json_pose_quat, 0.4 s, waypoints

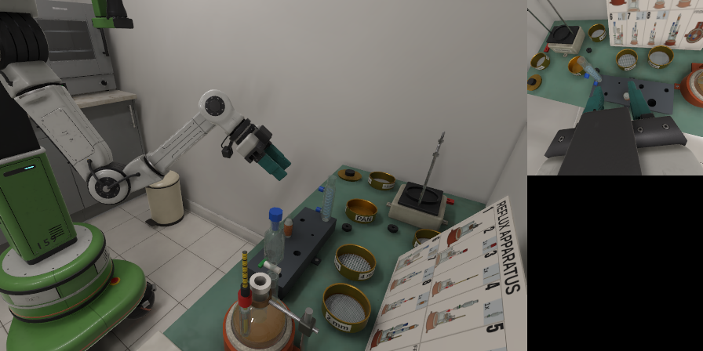R 863 300 245, 71 27 -65, 31 -95 -5, 45. Base. Camera 1154 -251 553, -47 75 -47, 84 54 2
{"arm": {"position": [0.863, 0.300, 0.245], "rotation": [0.091, -0.897, -0.132, -0.411], "gripper": 0.045}, "base": [0.000, 0.000, 0.000]}

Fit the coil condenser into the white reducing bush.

{"arm": {"position": [0.926, 0.430, 0.220], "rotation": [-0.009, -0.924, 0.017, -0.382]}}
